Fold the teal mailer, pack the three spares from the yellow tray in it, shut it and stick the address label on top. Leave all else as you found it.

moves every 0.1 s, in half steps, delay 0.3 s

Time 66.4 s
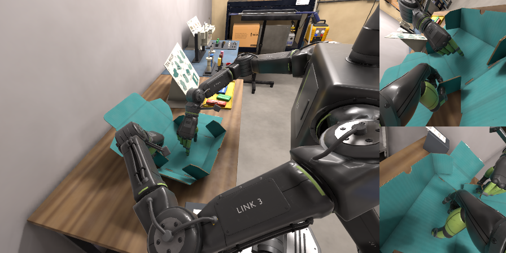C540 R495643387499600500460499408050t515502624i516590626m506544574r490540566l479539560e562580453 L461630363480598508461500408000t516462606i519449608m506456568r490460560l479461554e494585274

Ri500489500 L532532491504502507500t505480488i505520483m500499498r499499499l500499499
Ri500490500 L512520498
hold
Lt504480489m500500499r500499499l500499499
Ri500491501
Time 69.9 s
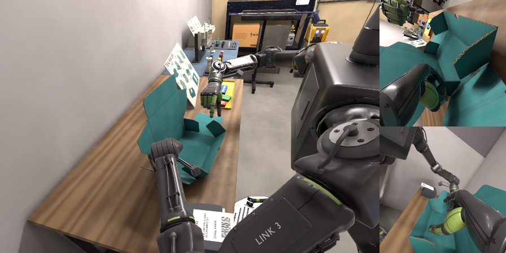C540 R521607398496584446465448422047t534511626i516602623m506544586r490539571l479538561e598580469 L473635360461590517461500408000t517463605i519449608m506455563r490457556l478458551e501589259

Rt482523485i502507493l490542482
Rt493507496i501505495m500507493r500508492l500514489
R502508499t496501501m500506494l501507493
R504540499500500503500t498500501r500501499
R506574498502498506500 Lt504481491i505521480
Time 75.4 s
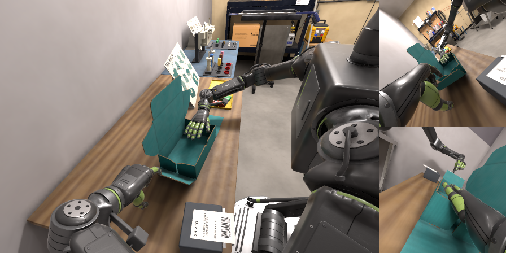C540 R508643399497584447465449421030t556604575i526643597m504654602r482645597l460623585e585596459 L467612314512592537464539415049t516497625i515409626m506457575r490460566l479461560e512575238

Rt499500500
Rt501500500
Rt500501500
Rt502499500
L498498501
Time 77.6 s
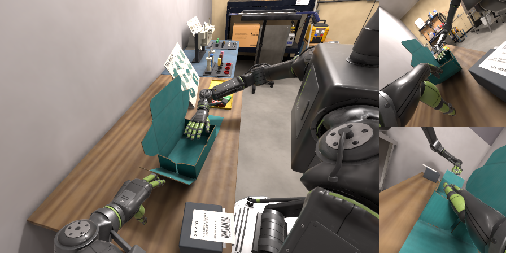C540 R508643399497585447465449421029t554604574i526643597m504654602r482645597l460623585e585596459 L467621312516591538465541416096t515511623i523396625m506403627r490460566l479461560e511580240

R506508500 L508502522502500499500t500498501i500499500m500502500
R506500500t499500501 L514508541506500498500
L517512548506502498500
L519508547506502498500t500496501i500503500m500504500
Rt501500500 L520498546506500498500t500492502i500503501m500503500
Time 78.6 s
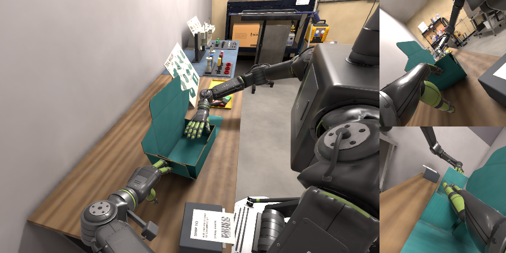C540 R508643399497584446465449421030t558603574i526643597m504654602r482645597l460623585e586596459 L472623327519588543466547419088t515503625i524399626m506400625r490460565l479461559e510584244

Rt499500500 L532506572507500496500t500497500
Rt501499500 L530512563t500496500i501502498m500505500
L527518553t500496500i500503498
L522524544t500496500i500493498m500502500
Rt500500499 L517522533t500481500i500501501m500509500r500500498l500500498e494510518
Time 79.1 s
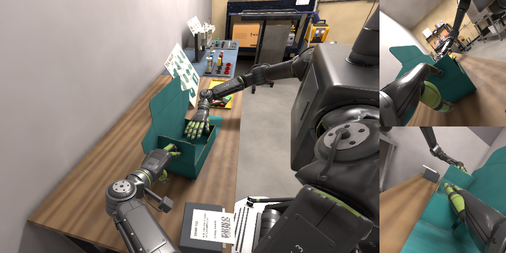C540 R508643399497584446465449422029t553605574i526643597m504654602r482645597l460623585e586596459 L479622344521584550467554423082t515502624i523405627m506405625r490460566l479461559e508589249

Rt501500500 L511512522t501474498i500507501m500512499r500500497
L508502519t502466495i499517501m500517497l501500497
Rt502499501 L508498519t502470493i499518499m500519497r500500497
L509496516497500503500t501483496i499512498r500500497l501499498
L509498513493500504500t500496499i500505498m500508500l500500498
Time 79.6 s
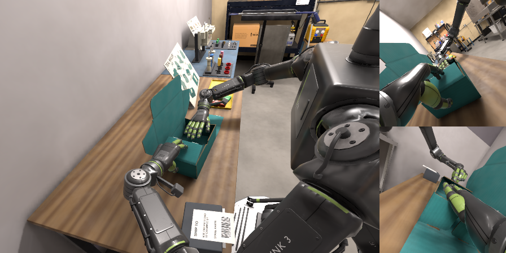C540 R508643400497584446465449422029t554604574i526643597m504654602r482645597l460623585e585596459 L484627355522584550467555423059t515485625i524407627m506414625r490460565l479461558e506593254

L506502510488500505500t499502501i501502499m500507501r500500497l500500498
L505508506487500506500t499504502i501499500m500504502l500500498
Rt500501500 L503512503485500507500t499506502m500500502r499500500l501500500
L503518500482500507500t499508502i501500500m500496502r500500502l500500503
L501520502478500508500t499510501i500501500m500494502r499499505
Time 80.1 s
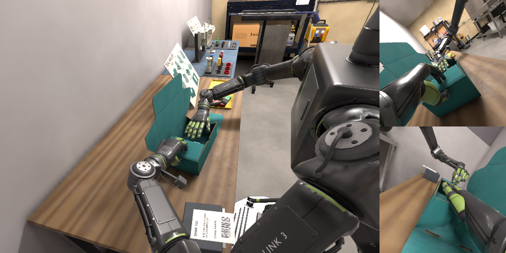C540 R508643400497584446465449422030t556603575i526643597m504654602r482645597l460623585e586596459 L485627358519586546466550420027t516469622i523424625m506429623r491460561l479460555e504592256

R502502499 L501520502474500509500t500506500i500503500m500497501r500499504
L503516500471500512500t500503500m500500501r500499503l500500502
Rt499501500 L504514499469500513500t500497500i500501500m500501500r500500502l500501503
L503512500468500514500t500492499i500502499m500502499r500500501l500501501e474468525
L502512499466500516500t500491499i500503500m500503499r500500498l501500499
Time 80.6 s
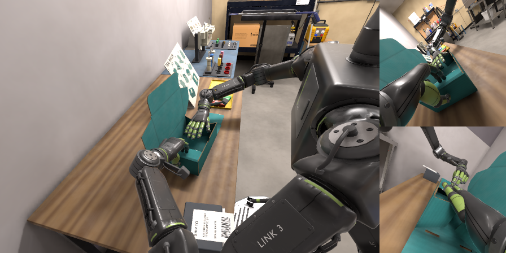C540 R509643400497584446465448422030t557604574i526643597m504654602r482645597l460623585e586596459 L485630359513594531463534413040t515480624i524424625m506424625r490459564l479460557e501588259

Rt498501500 L500510497463500515500i500503500r500500497l501500497
L500510500463500515500t500505501m500502501r500501501l500500501
L500510500468500514500t500507501r500500502l500500502
Rt499501500 L500514500472500513500r500500502l500500502
Rt500500499 L502522499479500510500r500500502
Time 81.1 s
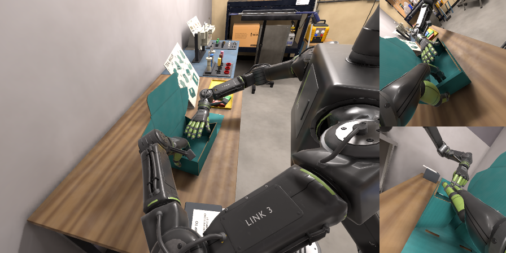C540 R509643400497584446465448422030t557604574i526643597m504654602r482645597l460623585e586596459 L485633358501600501461501408030t515472624i524426625m506427624r490459564l479461557e495581266

L502530499487500506500
Rt499500500 L502536496i500501500r500500504
Rt497501501 L502540496m500501500r500500505
Rt500500501 Lr500500504
Rt499500500 Lt500495500m500505500
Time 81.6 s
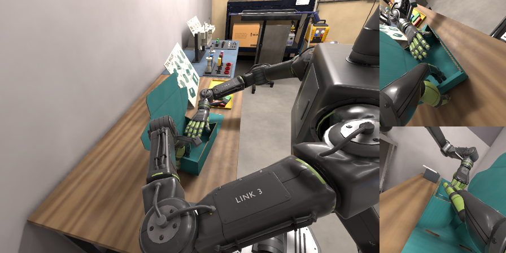C540 R509643400497584446465448422030t557604573i526643597m504654602r482645597l460623585e586596459 L485636358490597479462477410036t515478625i524427625m506427625r490460561l479461559e491578275

L500498494t500499500i500499500m500505500r500500502
Rt500499500 L501498492m500505500
Rt501499500 L499498490t500494499i500503500m500503499r500500499
L498498491t502480495i499510498m500509496r500500497l500500498
Rt503498501 L497498490t501487497i499506499m500506497
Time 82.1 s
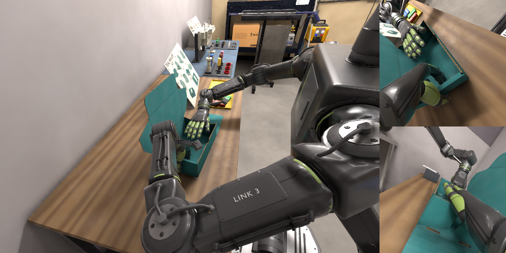C540 R508642400497584446465449421029t553605574i526643597m504654602r482645597l460623585e586596459 L485641358490597478462476411032t515476625i524428625m506431626r490459566l479461559e491580276

Rt504498501 L497496490t501490498i499505499m500508498r500500497l501500497
Rt505498501 L498496491t500490498r500500497l501499498
Rt505498500 L498496494t500489497i500504499
L498496494t500487496i500505499m499508497r500500498l500499499
Rt501500500 L496494493t501485496i500506499m499509497r500500498
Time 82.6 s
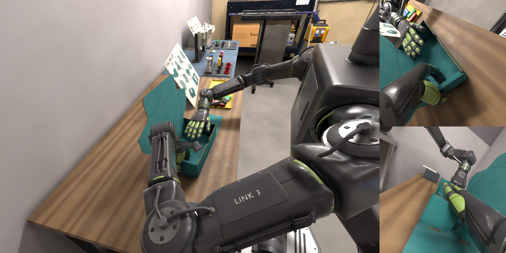C540 R508642400497584446465449421030t555603575i526643597m504654602r482645597l460623585e586596459 L484641356490597477462475411022t516471623i523433624m506434624r490458565l479461557e492580274

Rt499501500 Lm499509497l500500499
L500496497t501483495i500506499m500509497
Rt498501499 Lt501482494i499506499m500509497r500501498l500500499
Rt496502499 Lt501480493i499507498m500510496
Lt501479493i499507498
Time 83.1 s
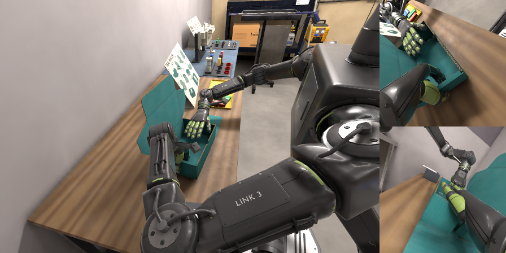C540 R508642400497584446465449421032t560602575i526643597m504654602r482645597l460623585e586596459 L484640355490597478462476411018t515469624i523436624m506436625r490457563l479460555e492580273

Rt494503499 Lt501478492m500509497r500500498l500500499
Rt497502500 Lt501477491i499506498
Rt497501500 Lt502475491i499506498m499508497
Rt500500501 Lt502475490i499506498m499508496l500499499
Rt497501500 L503494503t502474490m499508497
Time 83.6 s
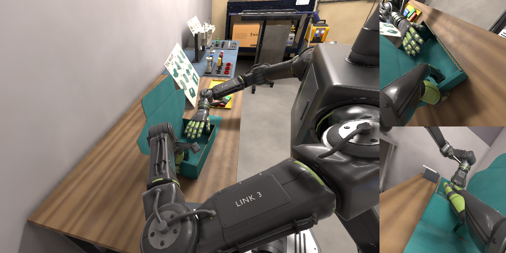C540 R508642400497584446465449421029t555604573i526643597m504654602r482645597l460623585e586596459 L484641355490597477462475411012t515468624i523440624m506441624r490457562l479460554e492580273

Rt498501500 Lt502473488i500506498m500508497
Lt502472488
Rt500500501 Lt503472488i499507498m500509496r500500498
Rt500499501 Lt503471487i499508498l500500499
Rt501499501 Lt504470486i499508497m499510495
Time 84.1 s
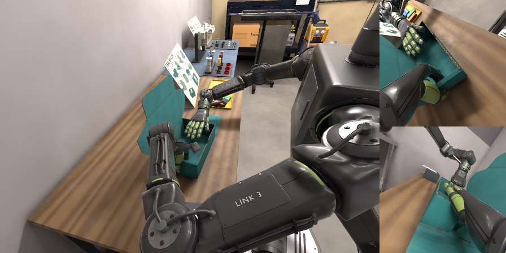C540 R508642400497584446465449422028t553606573i526643597m504654602r482645597l460623585e586596459 L484640355490597477462475411005t515465623i522444622m506445623r490456562l478459553e492580273

Rt501499501 Lt503469485
Rt501499501 Lt504468484i498508496m499511494
Rt501499500 Lt504467483i498509496l501500499
Rt502499500 Lt504466483r500500498
Lt504465482m499512493
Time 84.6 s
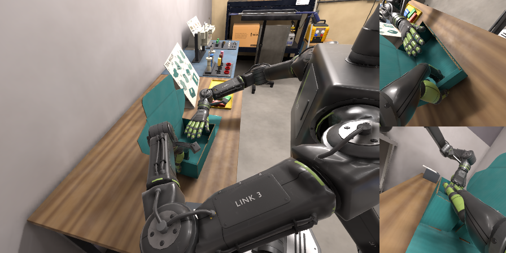C540 R508642400497584446465449422029t554605574i526643597m504654602r482645597l460623585e586596459 L484640355490597477462475411004t516465623i523445623m506446623r490455561l478459553e492580273

Rt501500500 Lt503467483l500499499
L501500502t502474488i499505498m499508496
Rt501500500 L501504502t502479492i500502500m500505498
L501508502t501483494i500501500m501503499l500500499
Rt502499500 L501510502t501486495i500499500m501502499r500501498
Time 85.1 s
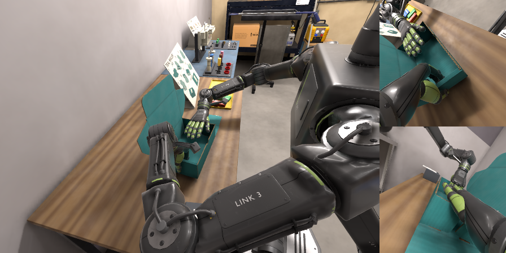C540 R508642400498584446465449422030t555604575i526643597m504654602r482645597l460623585e585596459 L484640355491597477461476411004t516465623i522445623m505446623r490455560l478458552e492580273

Rt502499500 Lt501487496i500499500m500501499
Rt501499500 Lt500488496i500498500
Rt500500499 L503508500t500489497m500499501
Lt500491497
L503502500t500496499m500500501
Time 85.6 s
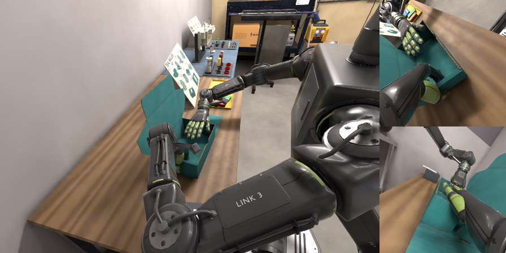C540 R508642400498584446465449422030t557603575i526643597m504654602r482645597l460623585e585596459 L484641355490597478462476411006t516466624i522444623m506446622r490455558l478458551e492580274

Rt503499500 L503498500t500501500m500500499r500500501
L503496500t500502500i500498500m500498499
L502492499t500504499i500496500m500496499
Rt500500501 L502476499502500499500t500506500i500494501m500492501r500502503l500502503
L502456499506500498500i501494502m500491502l500501503
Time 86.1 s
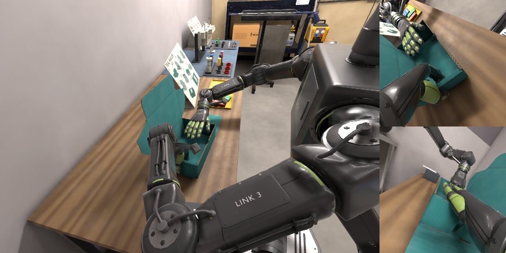C540 R508642400498584446465449422030t557603574i526643597m504654602r482645597l460623585e585596459 L484641355490597478462476411009t516468624i523443623m506445623r490455558l478458551e492581274

L502456496516500494500t500503501i501495502r500504504l501502506
Rt498501500 L499468493527500488500i501496501m500496501r500501503l501501503
Rt499500500 L498482491534500484500m500498501e520506452
L497492490534500484500r500500502l500500502e522512455
L499508493522500489500l500500503
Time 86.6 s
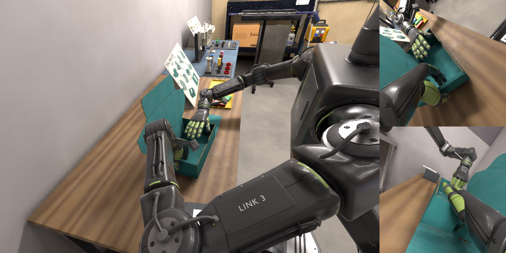C540 R508642400497584446465449422030t557603575i526643597m504654602r482645597l460623585e586596459 L484633355494599487461485409024t515474624i523435625m506435624r490458562l478460555e492579270

Rt500501500 L502520499m500499500l500500502
Rt499501500 L501526502r500501501l500500502
Rt499501500 L503528500
L500526497r500501504
Rt501500500 L500524494r500502505
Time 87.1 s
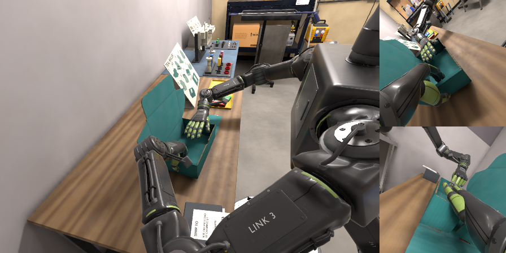C540 R508642400498584446465449421030t556604574i526643597m504654602r482645597l460623585e585596459 L484634355503600507461508408026t515474625i524433625m506433625r490458563l478460558e497582262

Lr500502506
Lr500502507
hold
Rt498501500 Lr500501508
hold
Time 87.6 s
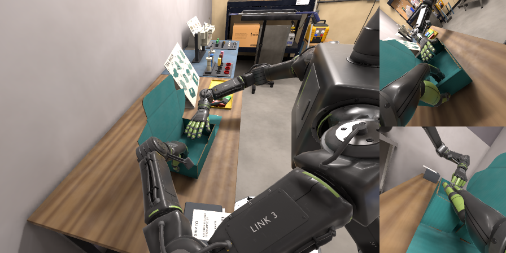C540 R509642400498584446465449422030t556604574i526643597m504654602r482645597l460623585e585596459 L484635355501600508460508408026t515474625i524433625m506433625r490460561l478461559e497583262

Lr500500508
Lr500500509
L502526493
L500528494r500499510
Rt500499500
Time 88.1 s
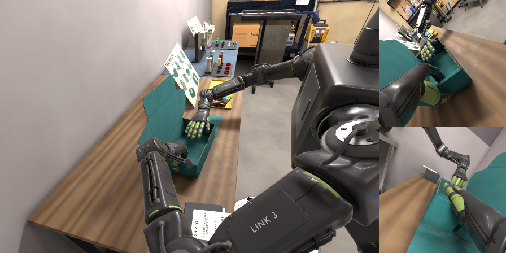C540 R509642400498584446465448422029t554605574i526643597m504654602r482645597l460623585e585596459 L483635355500600508460508408026t515474625i524433625m506433625r490461562l478460559e497583262

L502522493t500504500i500495500m500495500
Rt501499500 L501502492493498495500r499498511
L502474493492500496500r499498511
Rt504498500 L500438494492500496500
L499406498492500499500r500500499
Rt504498500 L502396499491500502500r500500493e484450506
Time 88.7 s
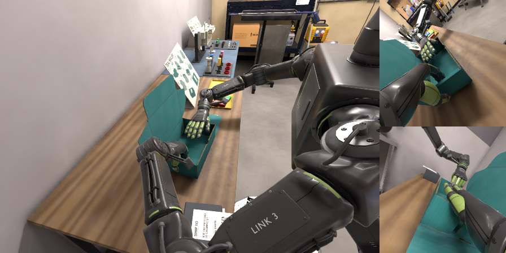C540 R508642399498584446465449422029t553604574i526643597m504654602r482645597l460623585e585596459 L483635355500600507461507408032t515477625i524430625m506429625r490461567l478460559e497582261

Rt505498501 L502408499494500502500e485452507
Rt499501500 L503446497496500501500r500500495e493474504
hold
hold
Rt501500500
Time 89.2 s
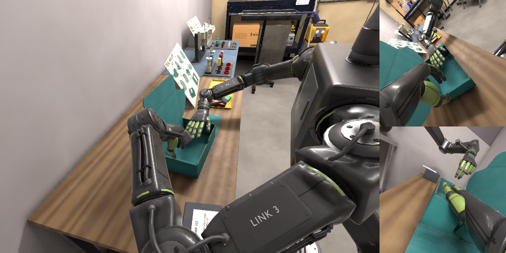C540 R508642400498584446465449422031t557603574i526643597m504654602r482645597l460623585e585596459 L483613354500600501461501408035t515478625i524428625m506428625r490459568l478460559e494572262

Rt501500500
hold
Rt498501500
L502500499
hold
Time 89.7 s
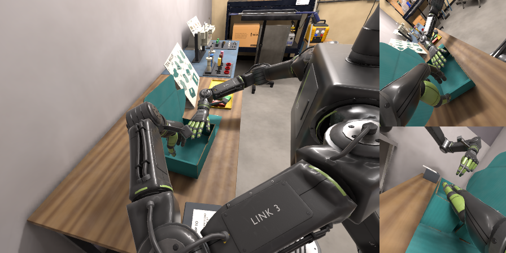C540 R508642400498584446465449422030t557604574i526643597m504654602r482645597l460623585e585596459 L483611354500600500461500408035t515478625i524428625m506428625r490460566l478460559e494571262

hold
R503478500t500500501 L509514535498498501500t500503500i500498500m500498500
R503450503 L517530572t500514500i500486500m500487500
R503422519t501499500 L521536587498498501500i500487500
R507412536500500500500t498501500 L519538581497496503500
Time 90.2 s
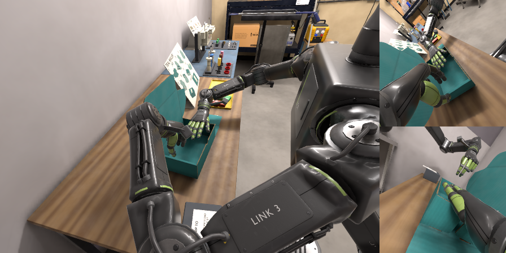C540 R508642400497584446465449422029t555604574i526643597m504654602r482645597l460623585e586596459 L483611353500600500461500408035t515478625i524428625m506428625r490460566l478460559e494571262

R511418556513500500500t500500499 L517550569497496503500e490518566
R515434574526500499500t501500500 L515566555
R517452585531502500500t501500500 L509578532
R518468589533502498500 L505584512
R519480594536500499500 L501576502
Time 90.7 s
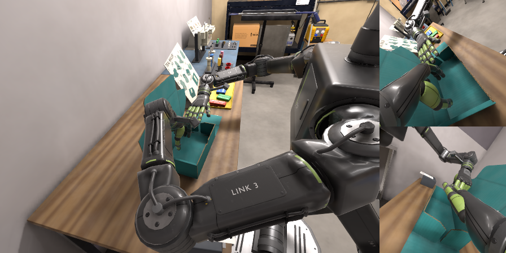C540 R510624407498586449465452420029t555604574i526643597m504654602r482645597l460623585e589586465 L487622374499600497463497407061t515491625i524415625m506415625r490460566l478460559e489576281

R521490595537500497500 L502560499
R522500594536500499500 L502542499
R521506587534500500500 L503530497
R514504554521500500500 L500524494
R503500519507500499500 Li500496501m501498501
